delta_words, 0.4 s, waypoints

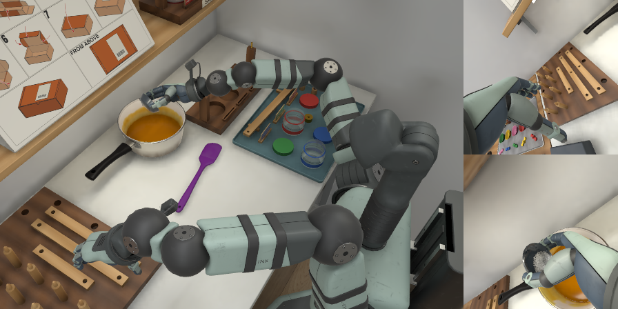R -201 799 872, -80 15 -58, -48 42 77, 50, tips 12 9 104, 20 72 105, 5 71 105, -9 36 46. L -194 720 359, 0 100 0, 96 0 -28, 81, tips 13 10 103, 18 -89 104, 3 -89 105, -11 -90 102. Base. Camera 971, 3 76 65, 100 -3 0

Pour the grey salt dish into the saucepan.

R left 1 away 2 tipnear 9 cw 7 tipleft 13 close 15t501518498i499491500m500489498r500500500 L right 0 B500500500
